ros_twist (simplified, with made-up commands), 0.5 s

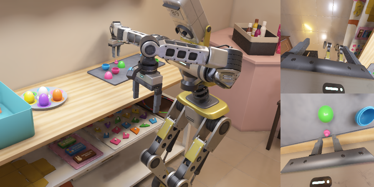R -18 -779 71, 0 1 -100, 98 21 1, 32. L 499 235 328, 0 0 -100, 0 -100 0, 110. Base. Camera 1123 1014 882, -54 -70 -46, -81 59 5

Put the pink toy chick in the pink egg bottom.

right_twist: {linear: {x: -0.003, y: 0.001, z: -0.063}, angular: {x: -0.02, y: 0.01, z: 0.00}}
right_gripper: {position: 0.032}
left_twist: {linear: {x: 0.000, y: 0.000, z: 0.000}, angular: {x: 0.00, y: 0.00, z: 0.00}}
left_gripper: {position: 0.110}
cmd_vel: {linear: {x: 0.000, y: 0.000}, angular: {z: 0.000}}
